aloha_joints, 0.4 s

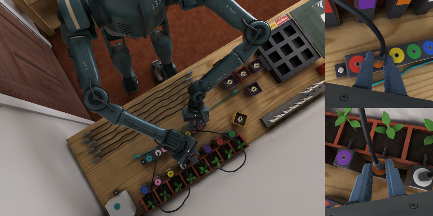R joints 86 6 -98 53 82 -42 14, 684 39 94, 51 39 -76, 61 -79 0, 20. L joints 91 31 -113 101 43 -52 81, 569 89 51, 63 -15 -76, -22 -98 1, 16. Torso joints 369. Base. Camera 563 -92 1040, -13 7 -99, 34 94 2
[1.595, 0.548, -1.973, 1.766, 0.747, -0.905, 1.415, 0.15, 1.499, 0.113, -1.705, 0.925, 1.440, -0.727, 0.240, 0.19, 0.369, 0.000, 0.000, 0.000]

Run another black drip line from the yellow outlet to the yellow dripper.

[1.608, 0.561, -1.969, 1.787, 0.766, -0.914, 1.408, 0.20, 1.515, 0.134, -1.704, 0.965, 1.435, -0.743, 0.260, 0.20, 0.371, 0.000, 0.000, 0.000]
